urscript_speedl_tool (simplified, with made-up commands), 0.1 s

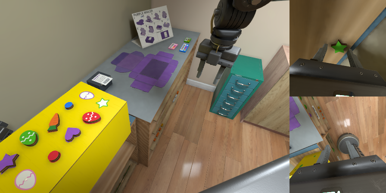R 226 325 400, 0 100 0, 81 0 -59, 50. L -632 634 318, 4 98 17, -98 0 22, 63. Base. Head -18 47. Camera 674, 0 73 68, 100 0 0

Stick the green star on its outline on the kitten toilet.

right: speedl(in_tool([0.000, 0.000, 0.000, 0.00, 0.00, 0.00]), a=5)
right: rq_move(139)
left: speedl(in_tool([0.011, -0.005, 0.025, 0.00, 0.00, 0.00]), a=5)
left: rq_move(108)
set_base([0.000, 0.000, 0.00])
set_head([0.00, 0.00])
